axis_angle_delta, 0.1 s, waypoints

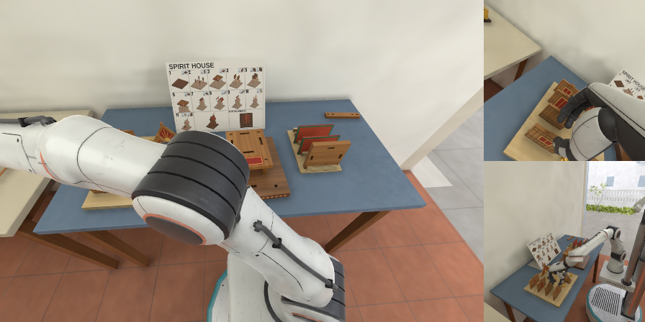R 405 601 134, 0 -1 -100, 100 1 0, 29, tips 22 43 176, 34 93 178, 9 92 177, -14 57 91, -30 56 82. Base. Head -4 51. Camera 16 153 615, 63 -5 -78, -7 -100 0

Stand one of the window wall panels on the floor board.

position: 0.0 0.1 -0.3; rotation: 0.87 0.50 0.04 0.1; gripper: 3.2; thumb: 0.0 -0.1 0.1; index: 0.0 -0.1 0.0; middle: 0.0 0.0 0.1; ring: 0.0 0.0 0.3; little: 0.0 0.0 0.2
base: 0.0 0.1 0.0
head: -0.4 0.0
